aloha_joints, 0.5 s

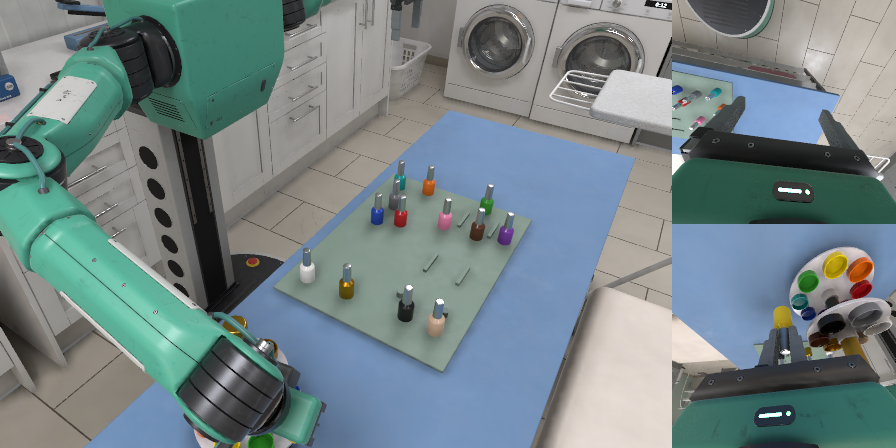R joints 94 58 -107 54 -53 87 74, 648 -539 136, -6 46 -89, -99 -13 -1, 15. L joints 107 91 -78 133 110 -111 45, 338 421 310, 1 0 -100, 0 100 0, 110. Torso joints 612. Base. Camera 881 -823 721, -41 68 -61, 85 52 1
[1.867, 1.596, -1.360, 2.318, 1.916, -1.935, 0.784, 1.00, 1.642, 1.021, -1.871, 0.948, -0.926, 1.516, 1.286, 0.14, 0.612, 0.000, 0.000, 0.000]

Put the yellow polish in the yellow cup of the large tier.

[1.867, 1.595, -1.360, 2.317, 1.916, -1.936, 0.784, 1.00, 1.673, 1.190, -1.909, 0.965, -0.938, 1.599, 1.117, 0.00, 0.612, 0.000, 0.000, 0.000]
